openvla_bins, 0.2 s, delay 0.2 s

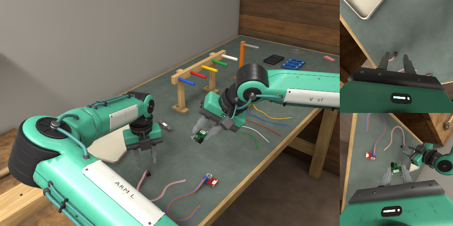R 89 53 837, -47 58 67, -86 -46 -21, 29. L -75 152 973, 7 84 53, 96 -21 20, 40. Camera 698, -7 -84 -54

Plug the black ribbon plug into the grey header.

128 128 128 128 128 128 0 128 139 135 128 128 128 59
